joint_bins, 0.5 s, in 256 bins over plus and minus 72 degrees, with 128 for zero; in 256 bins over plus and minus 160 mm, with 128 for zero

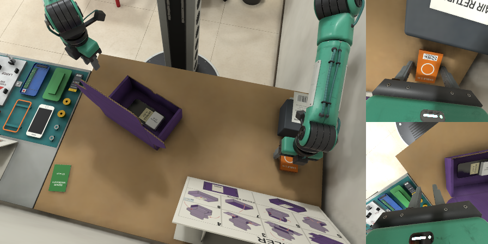R joints 8 23 -37 120 24 -110 65, 391 -143 148, 0 0 -100, 31 95 0, 30. L joints 7 45 -14 73 48 -75 4, 479 563 14, 0 0 -100, -11 99 0, 75. Torso joints 903. Base. Camera 790 302 876, -36 -12 -93, -28 96 -2

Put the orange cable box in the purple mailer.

128 128 128 128 128 128 128 69 128 128 128 128 128 128 128 157 128 128 128 128
